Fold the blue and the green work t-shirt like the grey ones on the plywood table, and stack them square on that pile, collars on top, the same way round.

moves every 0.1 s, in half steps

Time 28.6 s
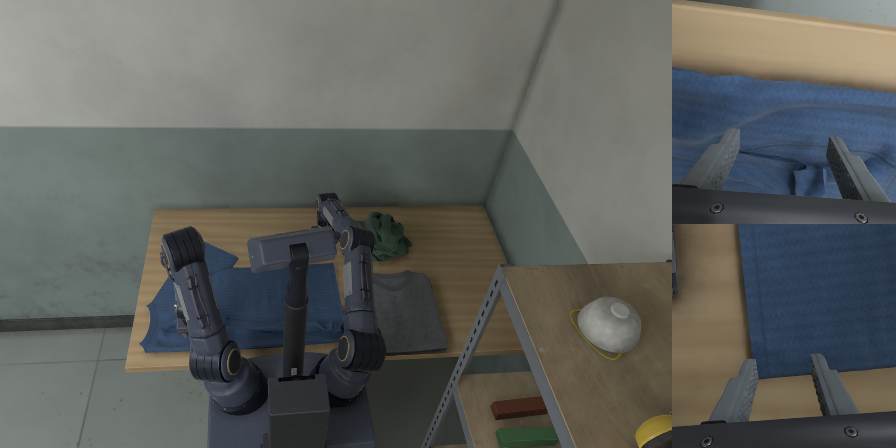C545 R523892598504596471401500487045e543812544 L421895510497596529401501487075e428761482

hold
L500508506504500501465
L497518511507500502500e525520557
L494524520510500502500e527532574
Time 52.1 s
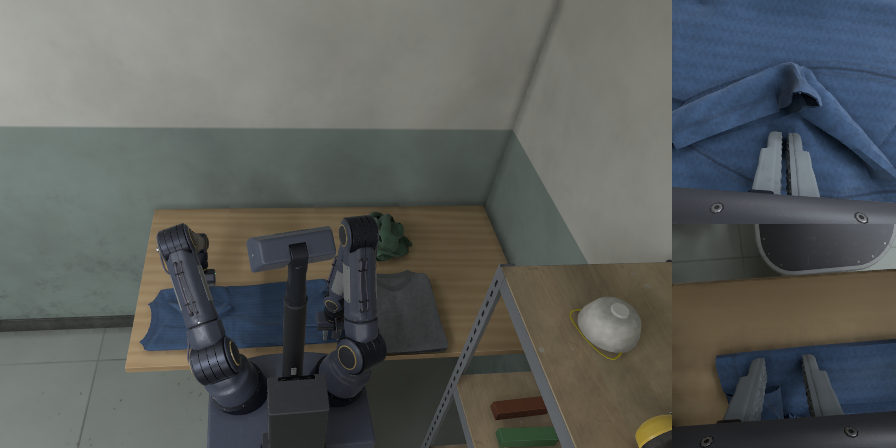C545 R529902518499600505401500487030e539766507 L416900540506590457401500487004e414790513

R494498551518500502500 L509496429
R492498558516500502500 L509498429
R494498559516500502500 L511498431
R495498561514500500500 L511498431503500500500
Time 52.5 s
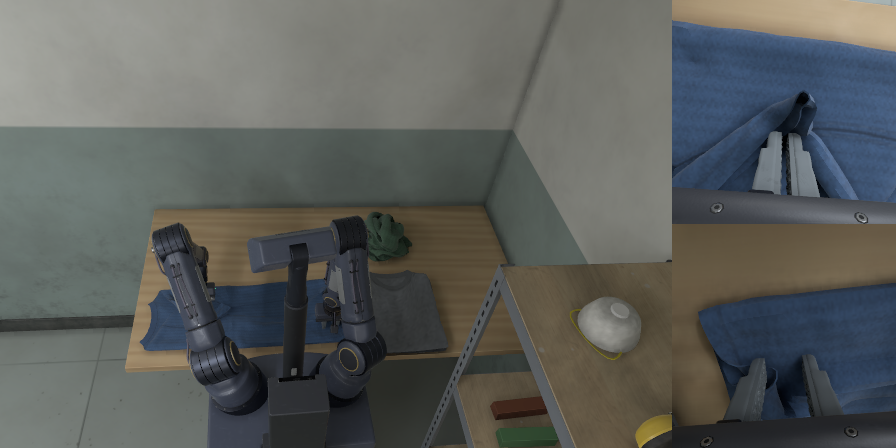C545 R528902530498599517401500487030e531767507 L418900525505590457401500487004e413783506

R494498559513500502500 L508498431506500500500
R495500558510500502500 L509498432510500502500e491470459
R495500555510500502500 L509498438516500502500
R495490544503500500500 L512490455518500502500
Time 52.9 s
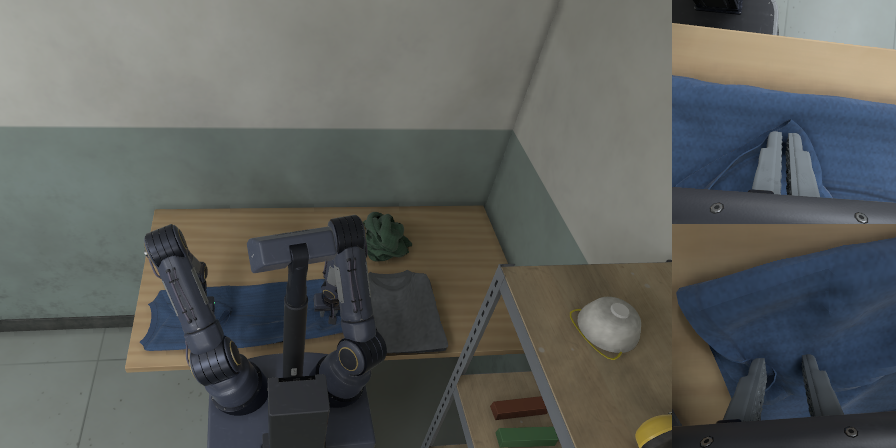C545 R526902542497597523401500487030e530769509 L419900512505594466401500487004e412776497

R501468527490500498500 L517470478520500503500
R510448516482500498500 L524454496520500503500
R514442506479500498500 L527450502520500503500
R508446500476500498500 L524452502517500503500
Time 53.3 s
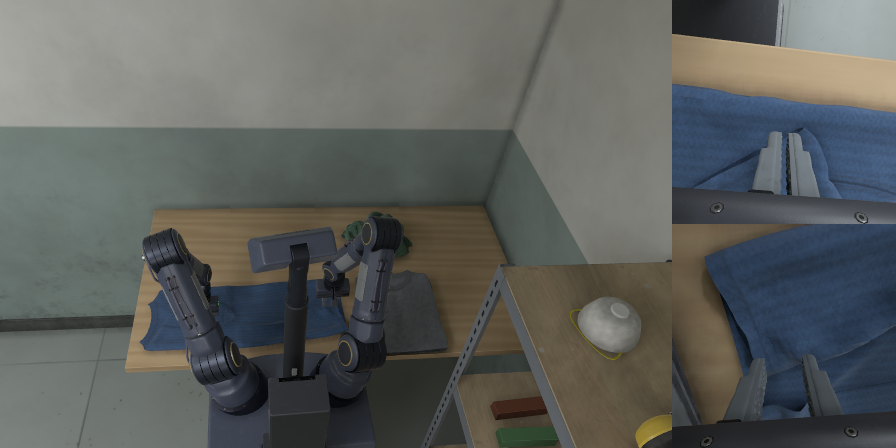C545 R528892546499599510401500487030e554767509 L424891511502598480401500487004e415767485

R506456497479500498500 L518460502513500502500
R503468497484500498500 L514472500508500500500
R501482499492500500500 L507486499
hold
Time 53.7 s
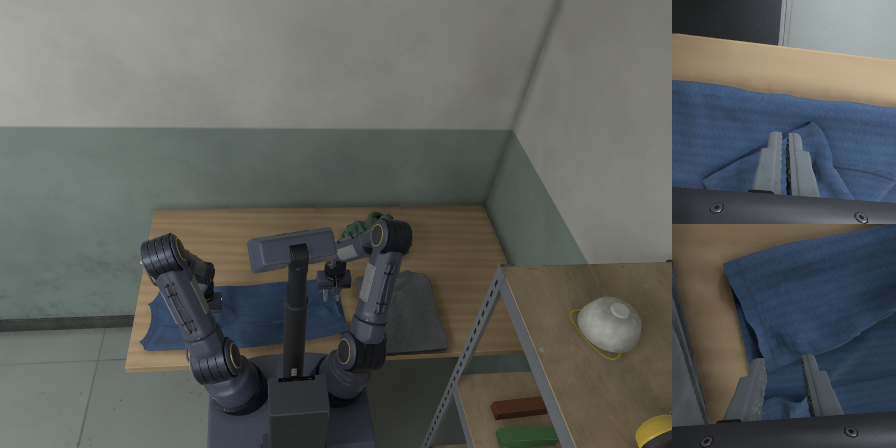C545 R528886546499600501401499487030e560766507 L427886511502599485401500487004e416763477

L500498500
R500500497
hold
hold
R501500499
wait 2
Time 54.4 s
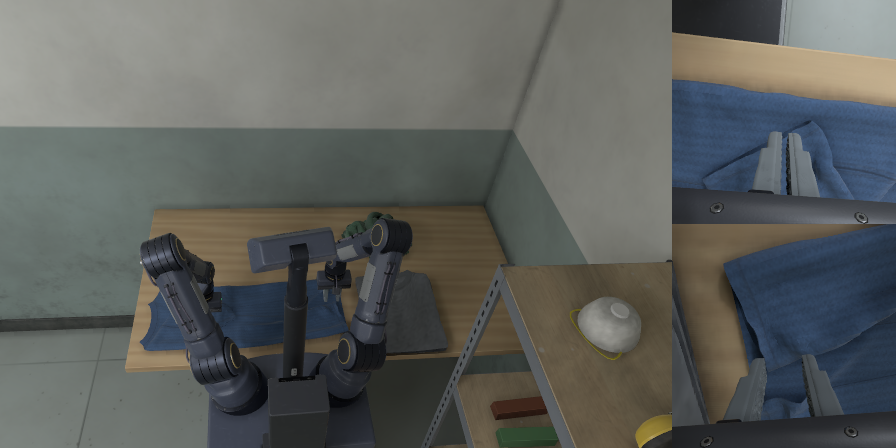C545 R528886546499600501401499487030e560767507 L427886511502599485401500487004e416763477

R501500499499500499512 L503498500500500500538
R501500496 L511494514503500500500
R502500490 L522490531
R504498485 L535488547503500500500
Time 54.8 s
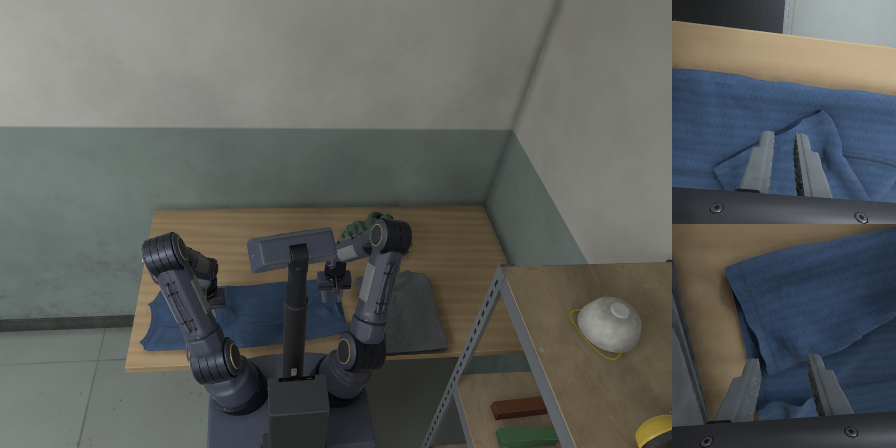C545 R528886544500600500401500487042e560767507 L430885516502599486401500487024e417763478

R506498480 L542486560503500500500
R506500477 L551484573506500500500
R507500476 L560484579506500500500
R507500476 L564486574504500501500
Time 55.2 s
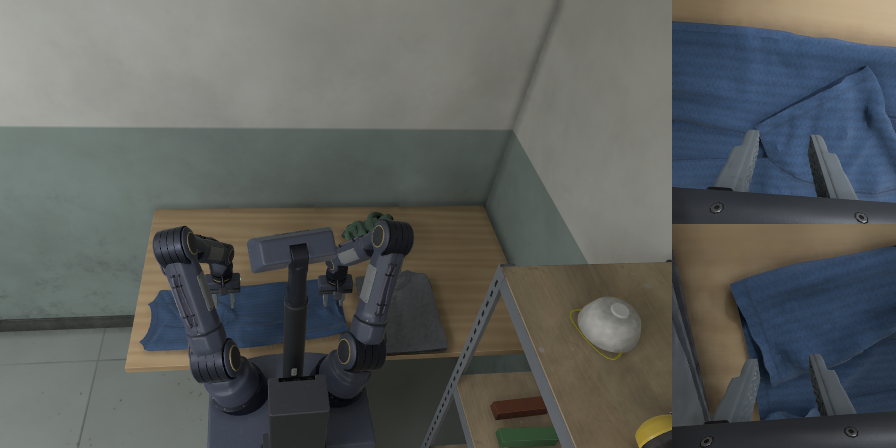C545 R530886540500600500401500487042e561765505 L441882532502599489401500487042e422765486

R506500475 L570488577506500500500
R506502477 L571492573506500500500
R505500479 L574492570506500500500
R506502477 L578494566506500500500
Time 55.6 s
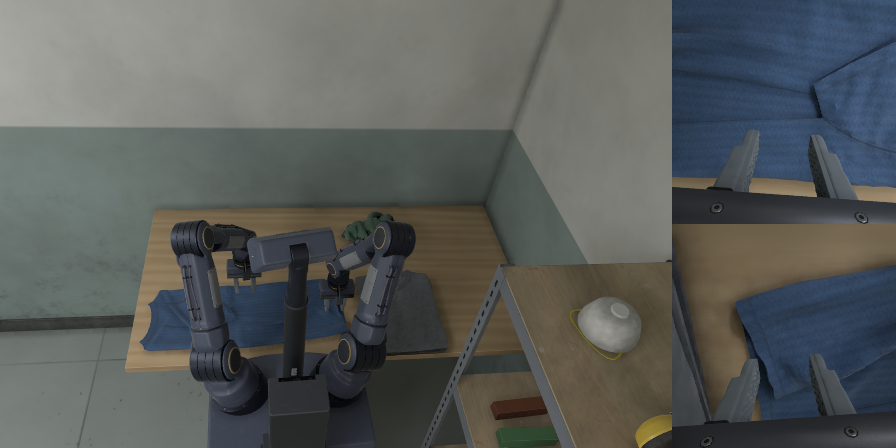C545 R531887536500600500401500487042e561764502 L456880548501600492401500487042e430769497

R506502480 L581496561506500500500
R506502480 L587498552506500500500
R505502482 L591498548
R505504482 L594502542506500500500
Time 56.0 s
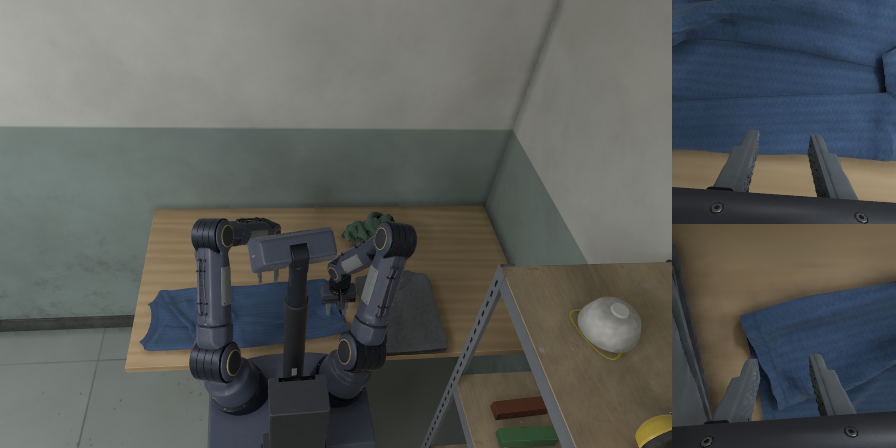C545 R532888532500600500401500487042e562763501 L475880559501600495401500487042e441774506

R504506485 L594508540
R504506485 L594512537
R504508485 L591516537503500500500
R504508487 L591520534506500500500
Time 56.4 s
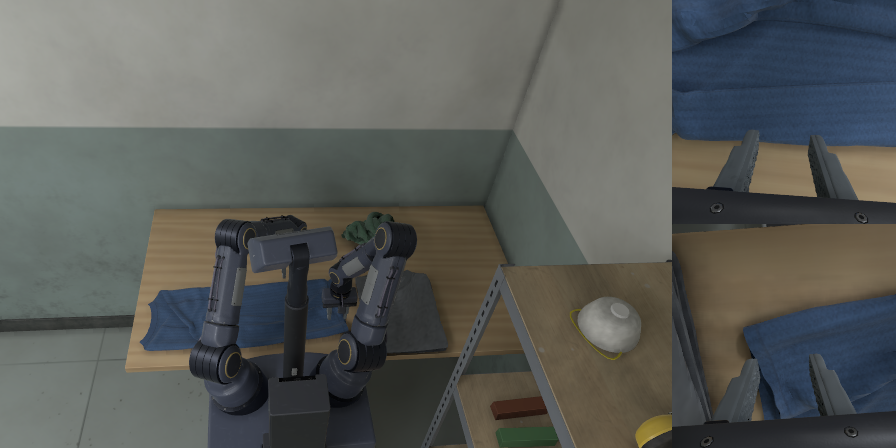C545 R533889529500600500401500487042e562763501 L495883567500600497401500487042e455782514

R503510489 L593524530
R503510489 L594526525
R504510490 L592528523503500500500
R503510492 L585528518
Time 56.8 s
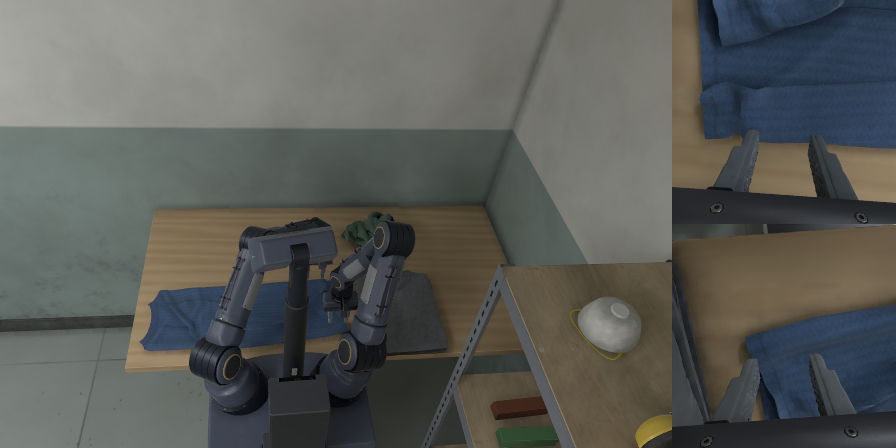C545 R534892527500600500401500487042e561764502 L516889573499600499401499487042e470793519

R502510493500500497500 L575524514
R500508494 L559520509
R500506494 L545516506503500497500
L524508502
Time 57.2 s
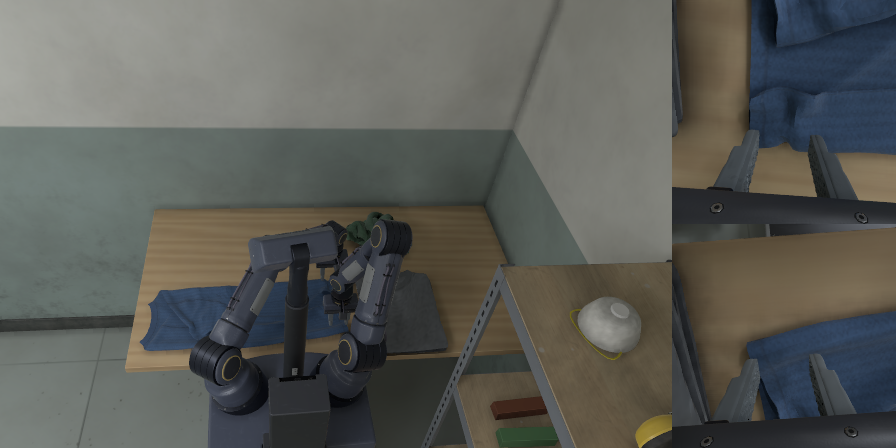C545 R535894527501600500401501487042e559764504 L527893575500600500401500487042e480803520

hold
L499498499500500500500
hold
hold
R499498499
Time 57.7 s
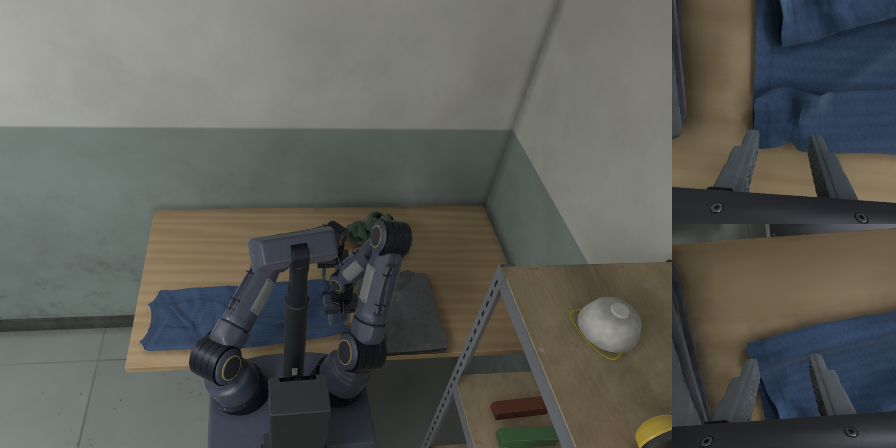C545 R535894527501600500401501487042e559764504 L528893576500600500401500487042e481804520

hold
L497498497
R496498499 L494498497
hold
hold
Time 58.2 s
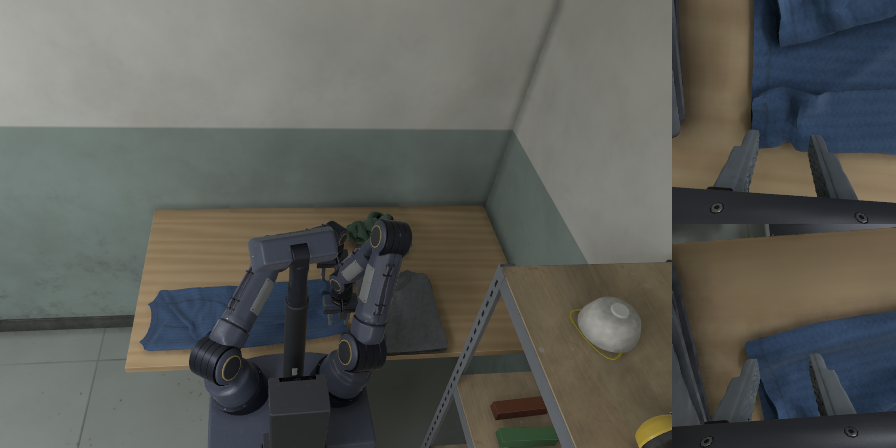C545 R534893527501600500401501487042e559764504 L527893576500600500401500487042e481804520

hold
R500502497 L499502499
R500516500 L500518500
R501532501 L500536503
R503542503 L501544504
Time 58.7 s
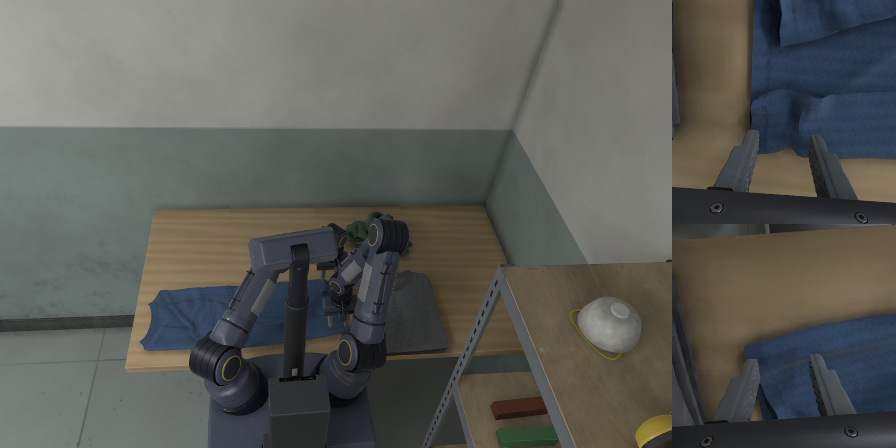C545 R535896527501600500401501487042e557766507 L528896576500600500401500487042e481806521

R503540503 L501540504
R501526499 L500528500
R500510497 L499512499
R499500499
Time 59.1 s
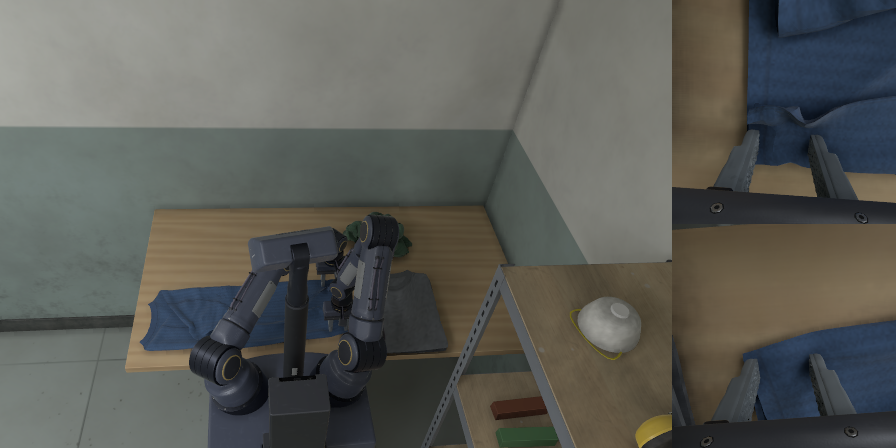C545 R535903527501600500401501487042e552769513 L528903577500600500401500487042e483810522

hold
R499502499
L499504499
R499502499
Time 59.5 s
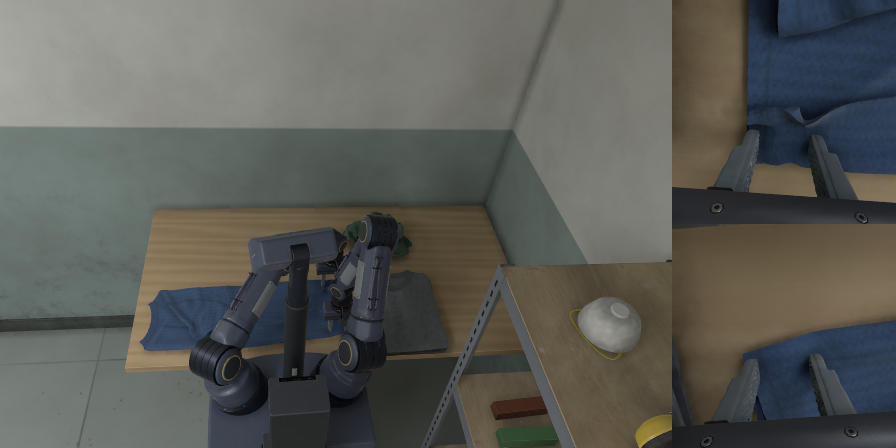C545 R535903527501600500401501487042e552770513 L528903577500600500401500487042e483811522

hold
R499502499
R499504499
L499506499
R499502499
L497504497
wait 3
R499504499500500500490 L497504497500500500490
R499504499500500500490 L497504497500500500490
R499502499501500501490 L499504499500500500490
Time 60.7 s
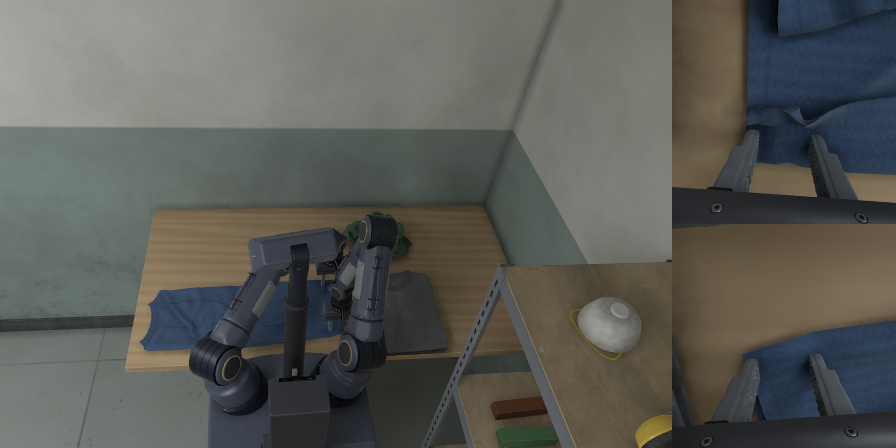C545 R535903527501600500401501487042e552770513 L528903577501600500401501487042e482811522

hold
R499504499 L497506497
R499504499500500500490 L497506497500500500490
R499504499500500500490 L497504497500500500490
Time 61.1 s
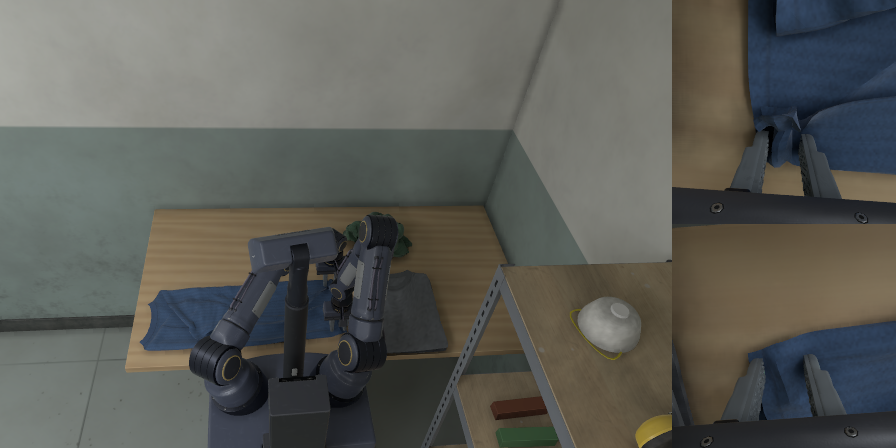C545 R535903528501600500401501487033e552770513 L528904577501600500401501487023e482811523

R499504499500500500490 L499504496500500500490
L499506496500500500490
R499502499499500501490 L500504497499500501493
R497502497499500501490 L499504496499500501493
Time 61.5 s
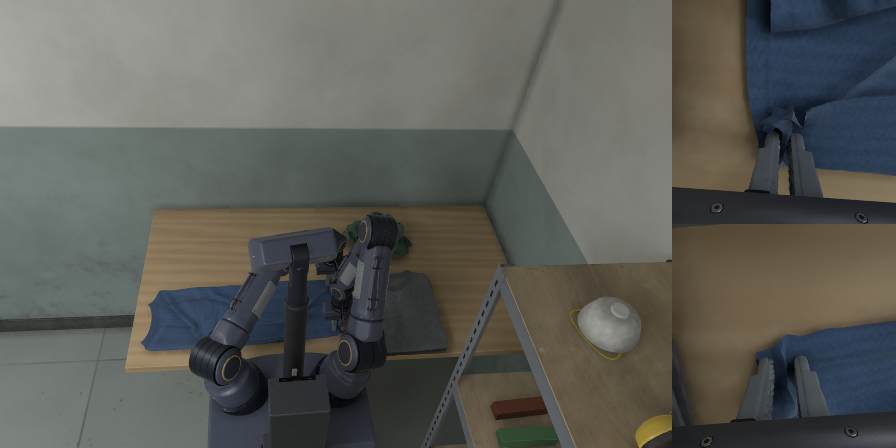C545 R535903528501600500401501487015e553770513 L528903577500600500401500487006e482811523

R500504497500500500492
R499504499500500500493 L497506497
hold
R497504497500500500495
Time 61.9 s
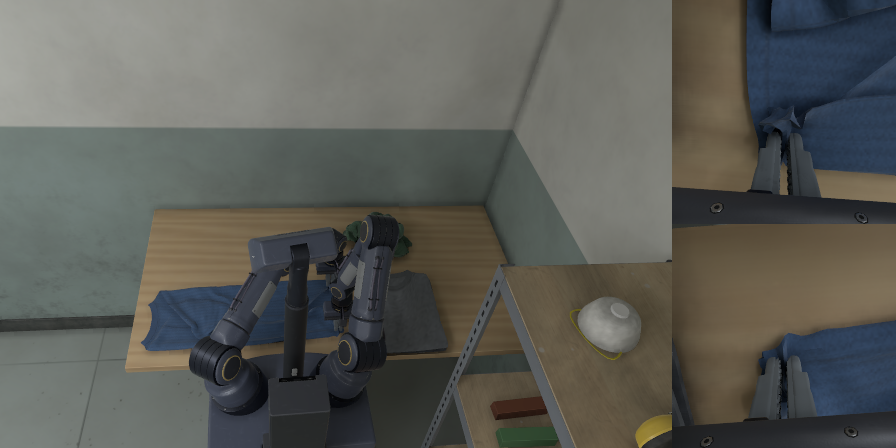C545 R535903528501600500401501487004e553770513 L528904577500600500401500487005e483811523

L499504496
hold
L499506496
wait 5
R499502499
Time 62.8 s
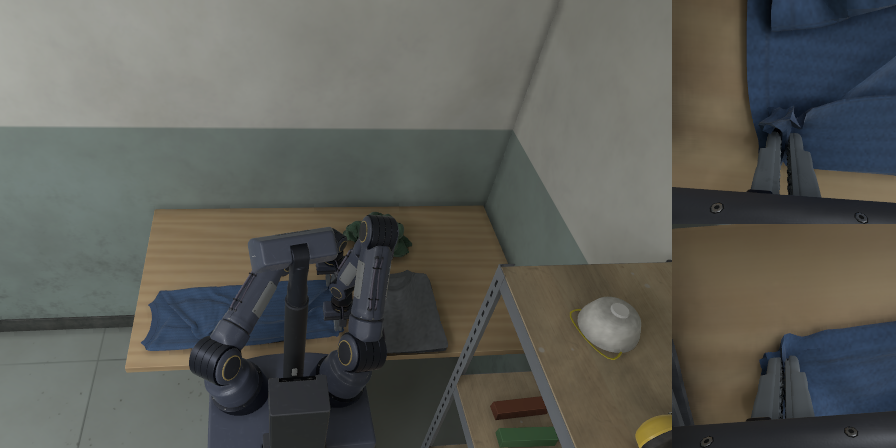C545 R535903527501600500401501487002e552770513 L528904577500600500401500487005e483811522

hold
R499504499
hold
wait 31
R496490496 L496490496500502500500
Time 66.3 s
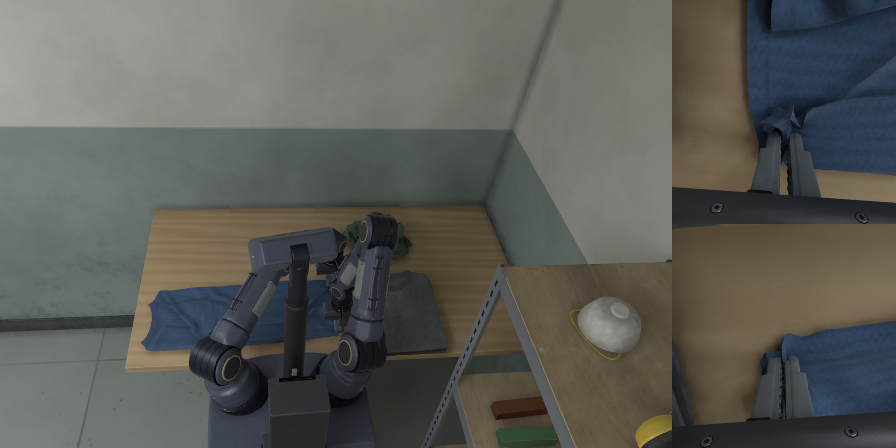C545 R535903528501600500401501487002e552770513 L528904577500600500401500487005e483811522

R494474494501500501500 L493474496
R490456493 L490454496
R485442490 L486440494500500500495
R479432490 L479428495
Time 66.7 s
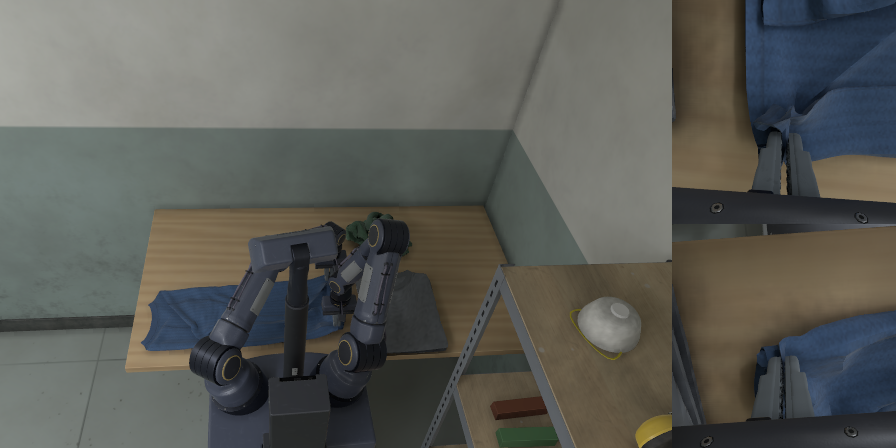C545 R533893526500600500401500487002e558765505 L526893576500600500401500487004e480804521

R475428491 L475426494
R469426491500500497500 L470426495500500497500
R468430490500500494500 L468428495502500493500
R462432490500500492500 L463430494502500490500
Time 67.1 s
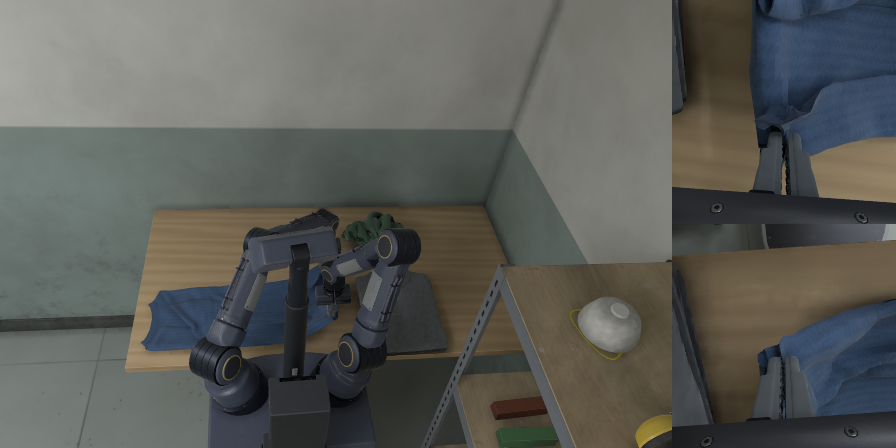C545 R527878525503600501401503487002e562759492 L519878576504600501401504487003e473793518

R461434491500500489500 L462432492502502490500
R461442491502500487500 L460442494500500489500
R462448492502500487500 L462446495502500487500
R469460494502500490500 L469460494502500490500
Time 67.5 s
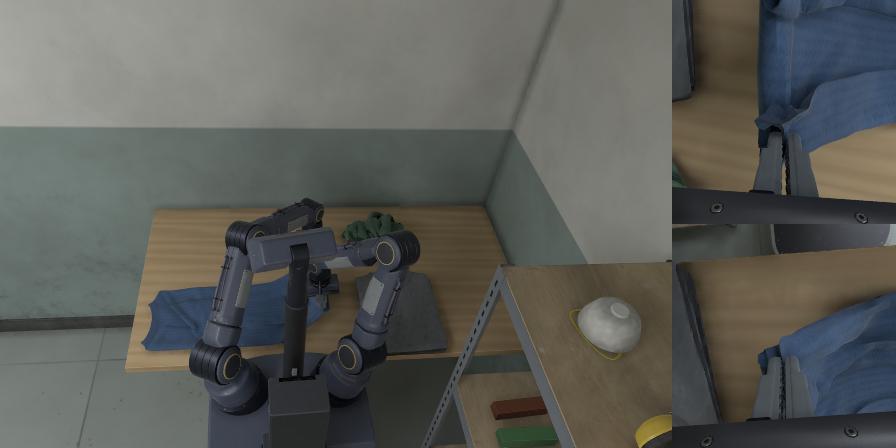C545 R519866523512599502402512487002e561758487 L511866575512599502401512488003e462783514

R477470494502500493500 L477470494502500493500
R487484496 L487484496
L496494499500500497500
R499500499499500499500
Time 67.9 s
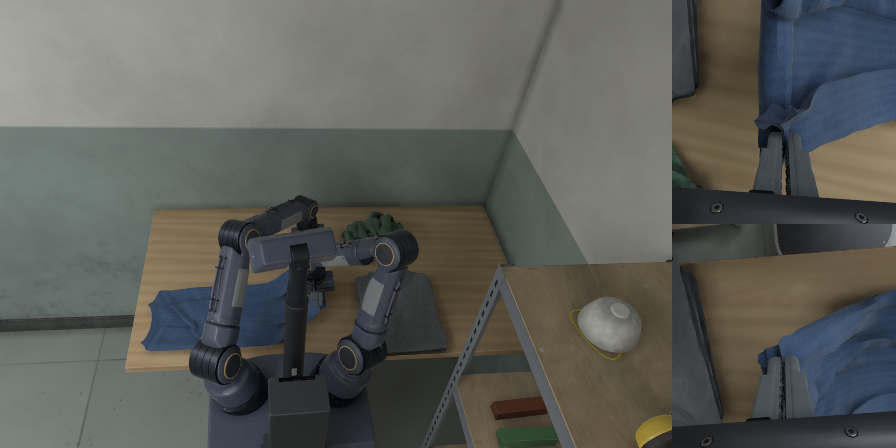C545 R516863523514599502402514487002e560757486 L509863574515599502402515488003e458780512

hold
hold
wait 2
R501500499
L500500497
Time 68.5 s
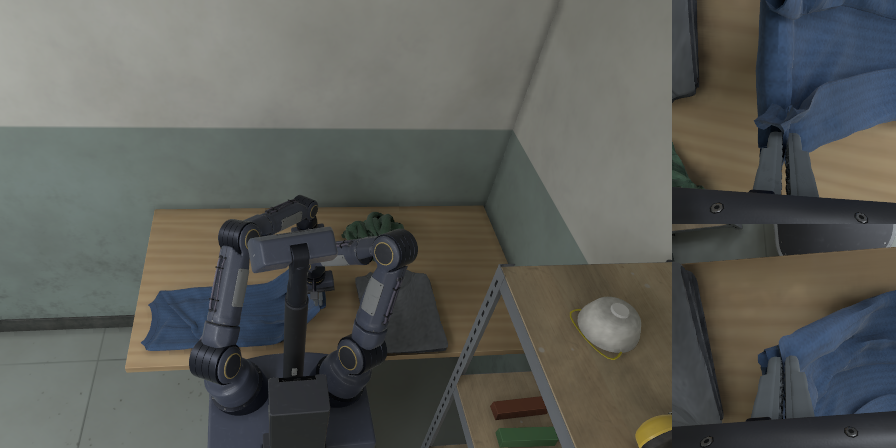C545 R516863523515599502402515487002e559757487 L509863574515599502402515488003e458780512

R500500497
hold
hold
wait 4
R490494496500500497500 L492492497500500497500
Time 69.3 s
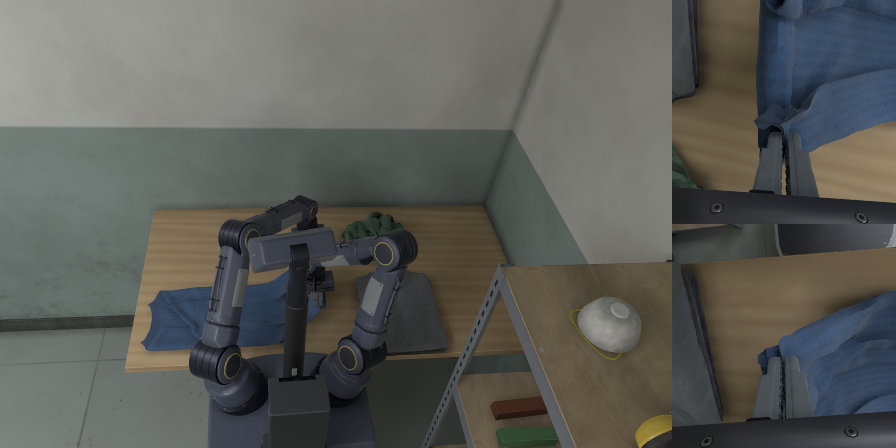C545 R517863523515599502402515487002e559757487 L509863574515599502402515488003e458781512

R480486494502500493500 L482486495502500493500
R470480493502500490500 L470480493502500490500
R463476491503500489500 L463476491502500487500
R459474490502500487500 L461472491502500487500
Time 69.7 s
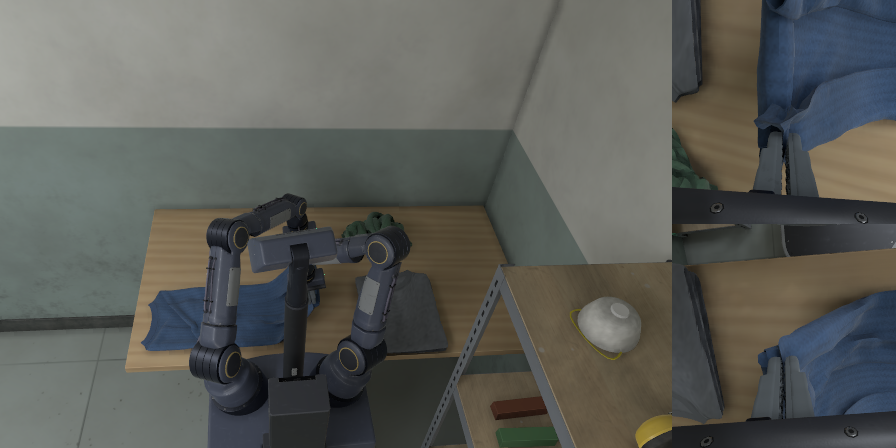C545 R510859521522598503403522488002e555757488 L503859573522597503403522488003e450777510

R455470488502500484500 L456470489502500484500
R456472489502500484500 L456470489500500486500
R461474491502500487500 L461472491502500487500
R470480493502500490500 L470478493502500490500
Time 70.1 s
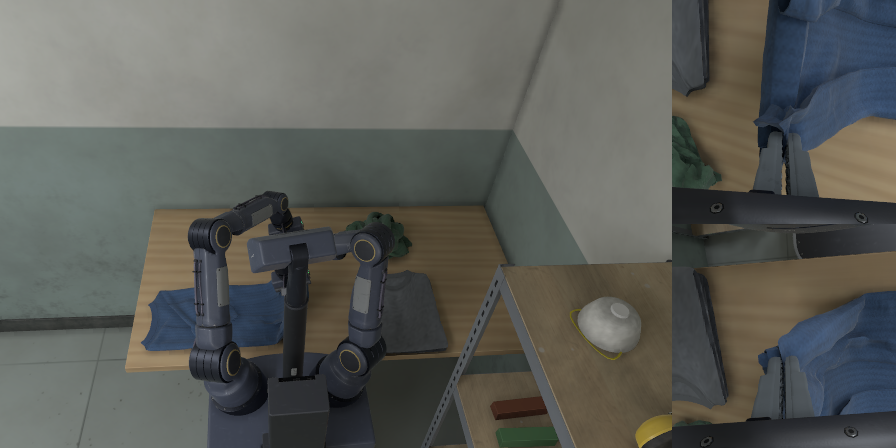C545 R501853520531595504406532488002e546758491 L494853571532595504406532488003e440773505

R476484493502500493500 L479484493502500493500
R487492496 L490492496
L497496497
L501498499
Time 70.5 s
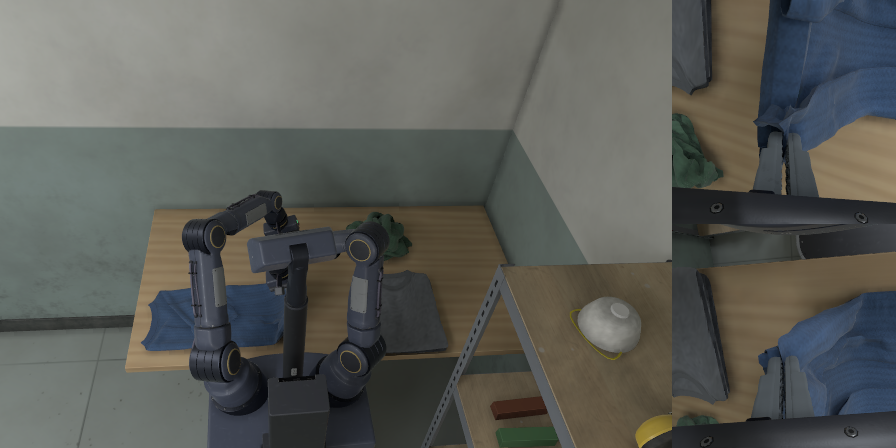C545 R499852519534594504407534488002e542758492 L492852571534594504407534488003e436772503

hold
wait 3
B500501500
R500498497 B500507500
B500518500
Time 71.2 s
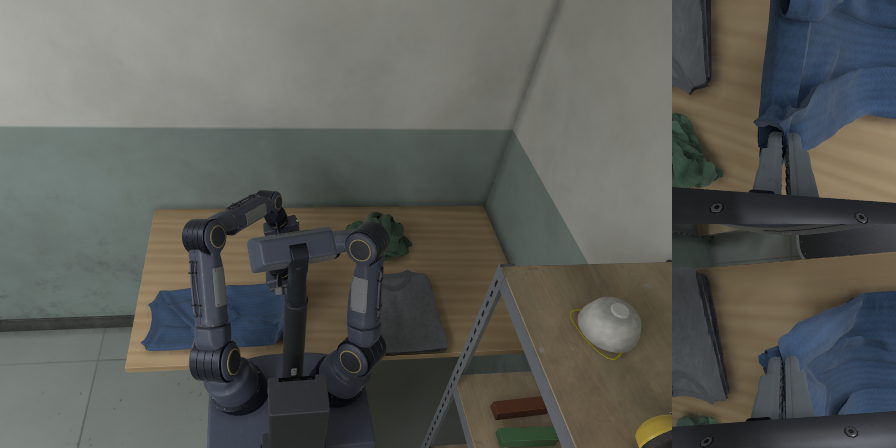C545 R498852519533594504407534488002e542758491 L492852571533594504407533488003e435772503

L496498499500500497500 B500531500
B500542499
R494498497500500497500 L494498497 B500551499
B500557499
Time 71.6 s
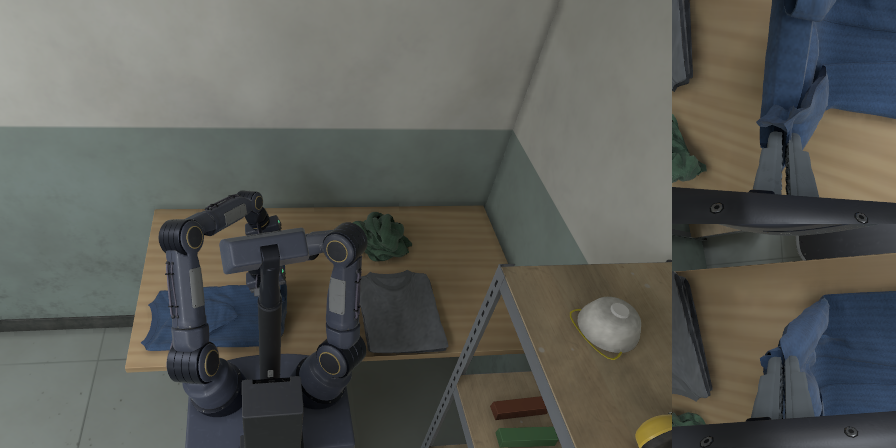C545 R481852517534594504407534488002e525758489 L475852569534594504407535488003e418772501

B500562500
B500565500
B500564499
R501500499 B500564499
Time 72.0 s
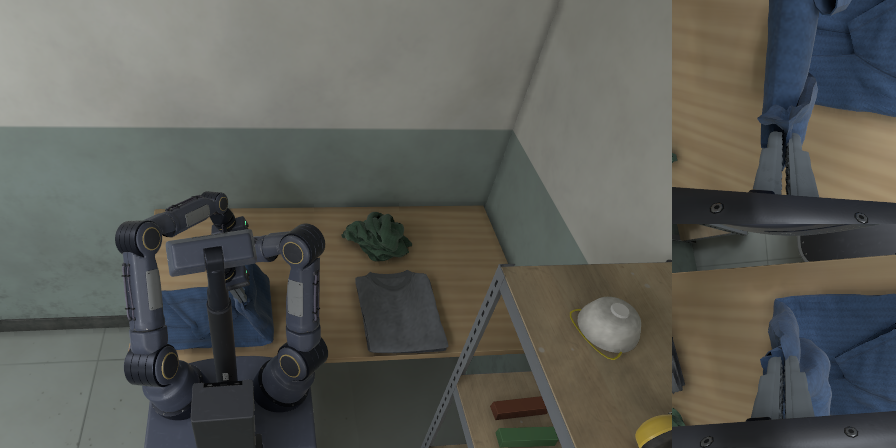C545 R454852514534594504407534488002e498758486 L448852565534594504407535489003e391772498

B500558500
B500550500
B500540499
B500530499
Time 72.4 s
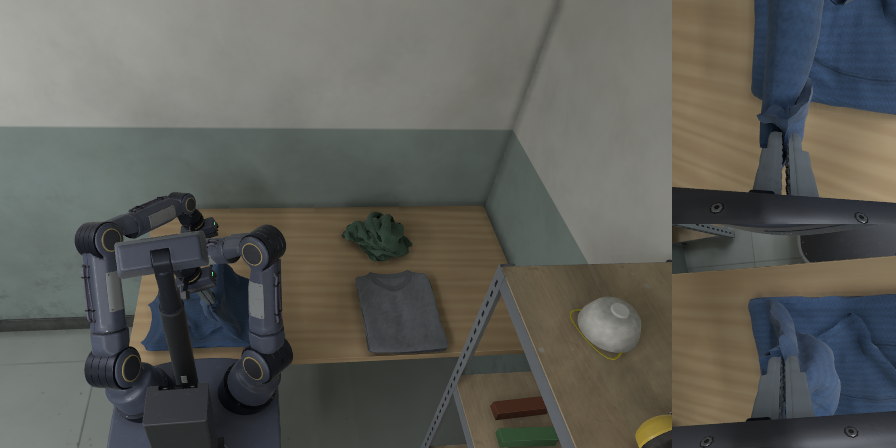C545 R434852511535594504407535488002e476758483 L427852563535594504407535489003e370772495

B500518500
hold
hold
hold
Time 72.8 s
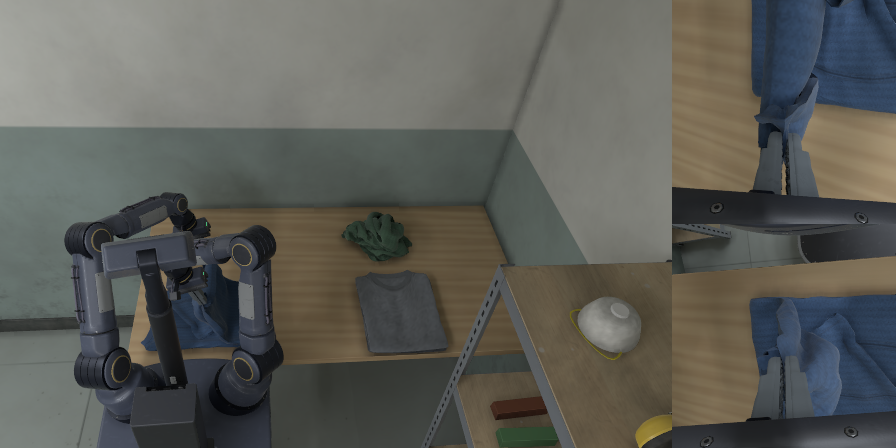C545 R427852510534594504407535488002e471758483 L421852562534594504407535489003e365772495

hold
hold
hold
hold
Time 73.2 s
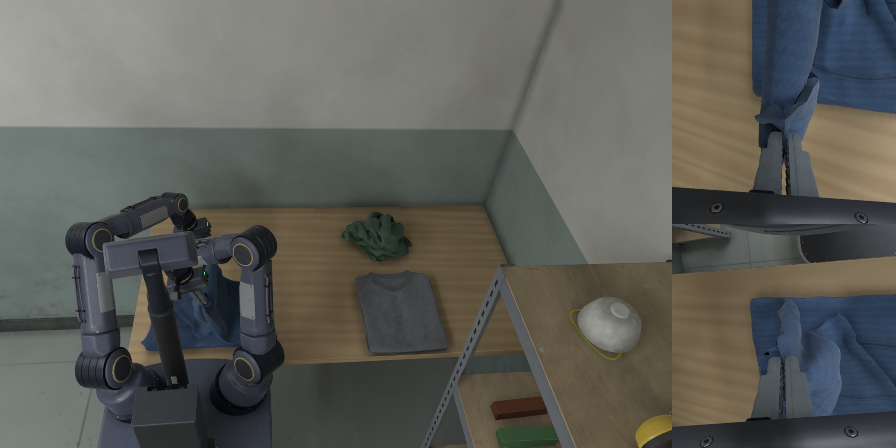C545 R428852510534594504407534488002e471758483 L422852562534594504407535489003e365772495

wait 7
R501498499
R501498501 L500498500 B499502498
R503500503 L500498503 B498503497
R501500501500498500500 L500498503500498500500 B498503497
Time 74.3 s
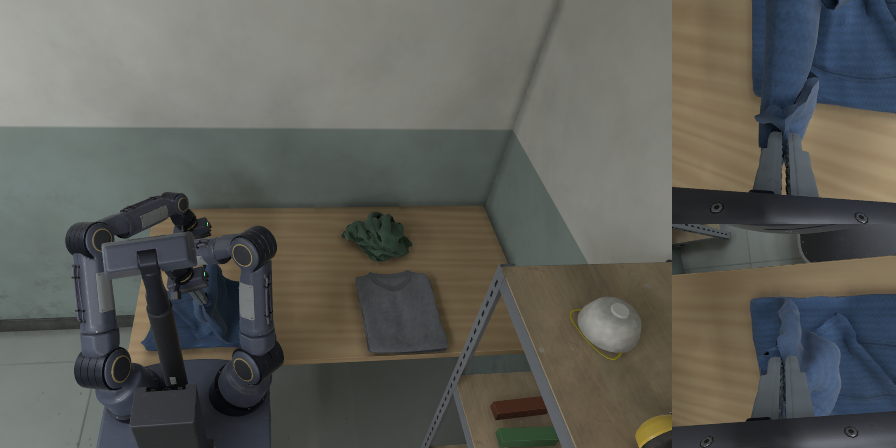C545 R428852510534594504407534489002e471758482 L421852562534594504407535489003e365772495

R504498501 L500498503 B498503497
R504498504500498500500 L501500504500498500500 B498504495
R506500506 L501500504 B497506494
R504500507501498499500 L501498504501498499500 B497506494
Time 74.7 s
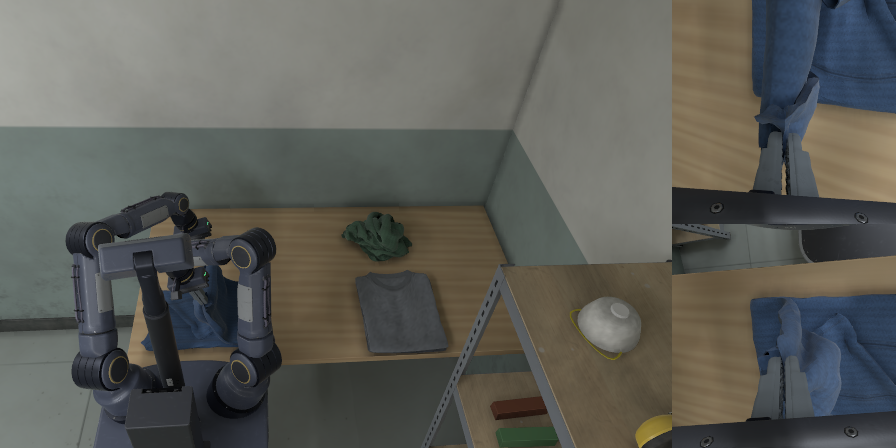C545 R428852511534594504407534489002e470758481 L422852562534594504407534489003e365773495

R504498507501496499500 L500498506501496499500 B496506494
R506498506500496500500 L500498508 B496507493
R507498507 L501498507500496500500 B496508492
R507498510500496500500 L500498508 B496509491
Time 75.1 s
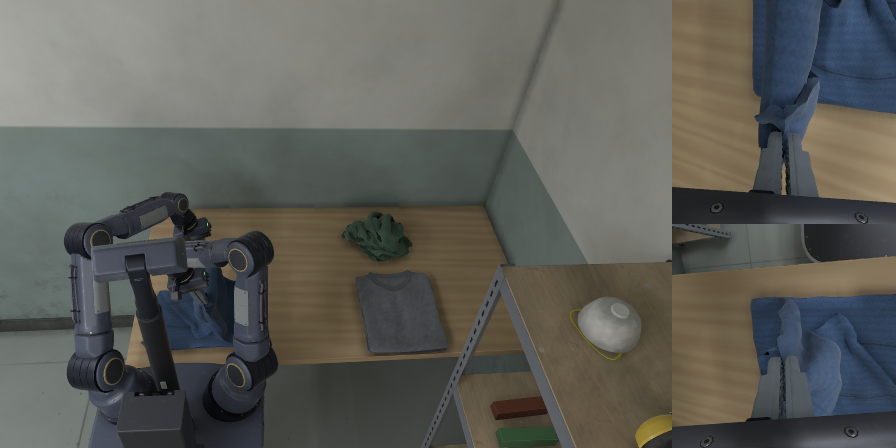C545 R428852510534594504407534489002e469758478 L422852562534594504407535488003e364773495

R507500513 L501498510500496500500 B495509490
R508500511500496500500 L501498510500496500500 B494510490
R508498511500496500500 L503498511500496500500 B494510490
R508498511501496499500 L500498511500496500500 B494511489
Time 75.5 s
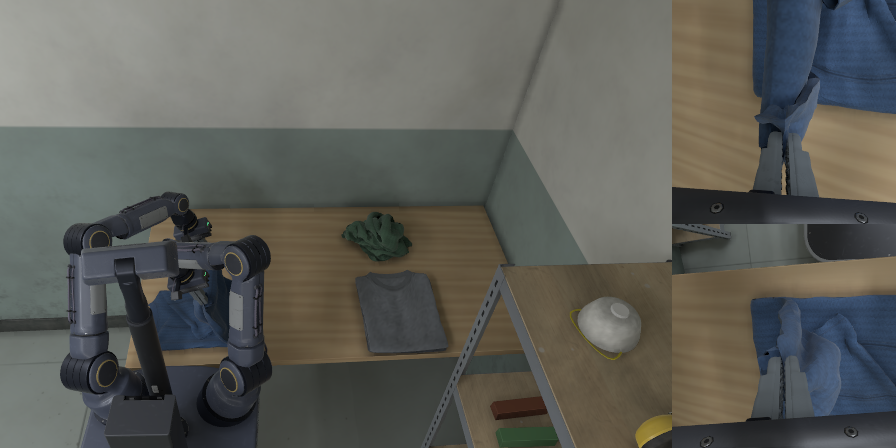C545 R428852510534594504407534488002e468758474 L422852562534594504407534489003e363775495

R508500514501496499500 L500500514501496499500 B494511488
R508500514500494500500 L500498514501494499500 B494512488
R510498516500494500500 L500498514500494500500 B493513487
R510498516500496500500 L500498514500496500500 B493513487
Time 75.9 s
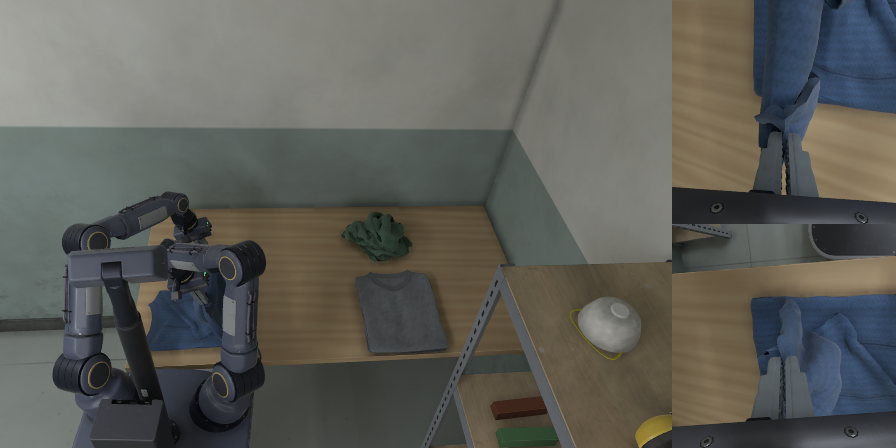C545 R428852511534594504407535488002e465759470 L422852562534594504407535489003e361776496

R510498516500496500500 L500500514501496501500 B493513486
R510498516500494500500 L500498514501494501500 B493513487
R511500517500494500500 L501498516500494500500 B492514486
R511498517501494499500 L501498516501494499500 B492514486
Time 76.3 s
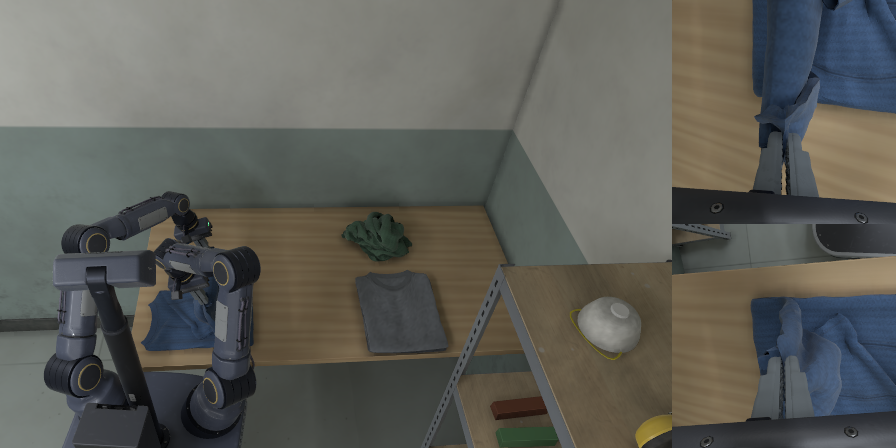C545 R429852511534594504407534488002e462759466 L422852562534594504407534489003e360777496

R511498517501494499500 L500498517501494499500 B492515485
R511498517500494500500 L500498517500494500500 B492515485
R510500519500494500500 L498500518500494500500 B492515484
R511500520500494500500 L501500518500494500500 B492515484
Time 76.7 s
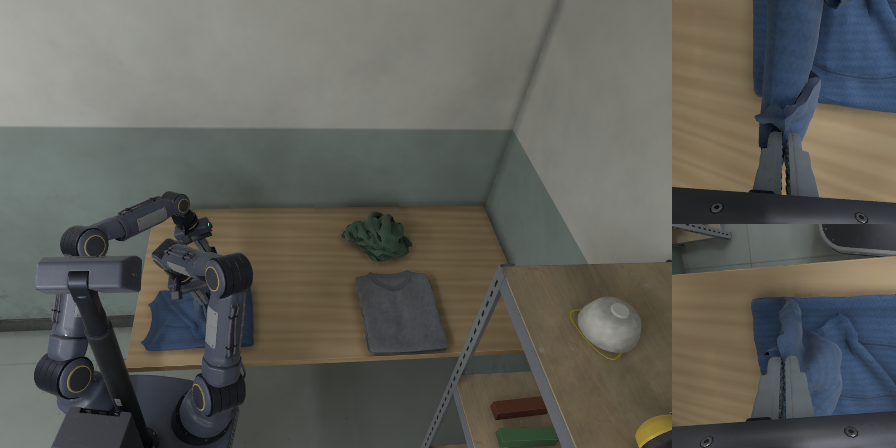C545 R429852511534594504407534488002e459759461 L423852562534594504407534489003e359779497

R512498519501494499500 L500498517501494499500 B492515484
R512498519501494499500 L500498517501494499500 B492515485
R512498519500494500500 L500498517500492500500 B492516484
R511498520500494500500 L501498518500492500500 B491516484
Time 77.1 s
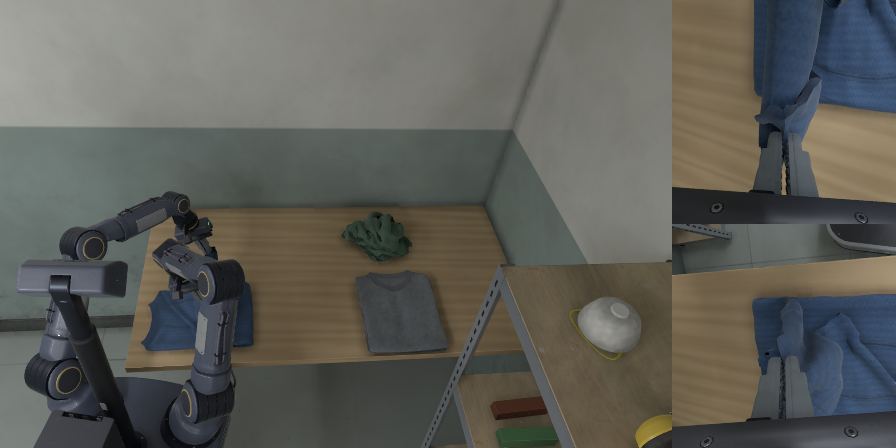C545 R429852511534594504407535489002e455760456 L423852562534594504407534488003e358781498

R510498519500494500500 L500498517501494499500 B491516484
R512500519500494500500 L500498517501494499500 B491516484
R512500519501494501500 L501498518500494500500 B492516484
R511498520503492500500 L500498520500494500500 B492515484
